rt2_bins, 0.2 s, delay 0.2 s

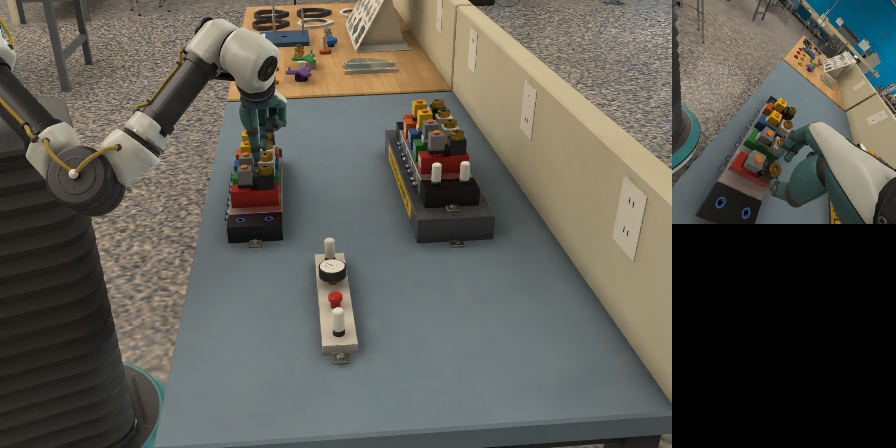R 460 -311 151, 0 0 -100, 40 91 0, 32, tips 15 23 125, 24 70 125, 6 70 125, -10 41 64, -22 39 58. Base. Camera 119 -1457 638, 35 81 -48, 91 -41 -3

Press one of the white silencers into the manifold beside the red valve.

0 150 106 120 128 128 102 170 128 128 128 128 128 128 128 128 128 128 127 129 128 128 128 128 128 128
